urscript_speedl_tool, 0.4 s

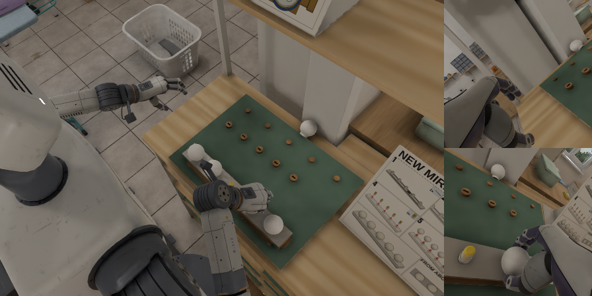R -21 945 377, -1 100 1, 92 1 39, 47, tips 16 15 124, 24 76 125, 6 76 125, -10 42 56, -22 42 51. L -265 886 741, 41 88 23, -77 47 -43, 71, tips 15 -4 124, 23 -90 125, 6 -90 125, -10 -40 66, -21 -39 60. Base. Camera 1022, -10 85 52, 99 12 0

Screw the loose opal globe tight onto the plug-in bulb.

speedl(in_tool([0.000, -0.002, -0.002, 0.01, 0.01, -0.01]), a=5) # right
rq_move(117) # right
set_thumb([0.000, -0.054, 0.007]) # right
set_index([0.001, 0.025, 0.002]) # right
set_middle([0.000, 0.031, 0.006]) # right
set_ring([0.001, -0.001, -0.001]) # right
set_little([0.000, 0.000, 0.000]) # right
speedl(in_tool([0.000, 0.000, 0.000, 0.00, 0.00, 0.00]), a=5) # left
rq_move(65) # left
set_thumb([0.000, 0.000, 0.000]) # left
set_index([0.000, 0.000, 0.000]) # left
set_middle([0.000, 0.000, 0.000]) # left
set_ring([0.000, 0.000, 0.000]) # left
set_little([0.000, 0.000, 0.000]) # left
set_base([0.000, 0.000, 0.000])
